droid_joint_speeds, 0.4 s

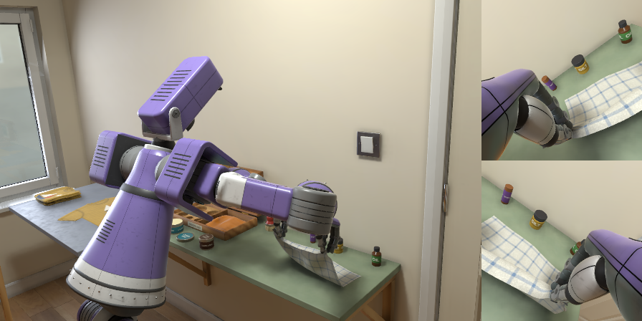R joints 75 87 -70 130 44 -53 59, 424 -318 135, 0 0 -100, 100 -1 0, 0, tips 15 38 126, 21 49 125, 4 50 126, -12 47 122. L joints 90 0 -87 102 28 -102 92, 428 -143 134, 1 -1 -100, -100 2 -1, 0, tips 15 -41 125, 21 -49 125, 4 -50 126, -13 -47 122. Torso joints 441. Base. Camera -574 -983 730, 68 69 -24, 70 -71 -6

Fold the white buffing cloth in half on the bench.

[0.59, -0.24, 0.23, 0.12, 0.59, -0.70, -0.15, 1.00, 0.000, 0.000, 0.000, 0.000, 0.000, 0.000, 0.000, 0.000, 0.000, 0.000, 0.000, 0.000, 0.65, 0.26, 0.10, 0.31, 0.72, -0.09, 0.16, 1.00, 0.000, 0.000, 0.000, 0.000, 0.000, 0.000, 0.000, 0.000, 0.000, 0.000, 0.000, 0.000, 0.002, 0.000, 0.000, 0.000]
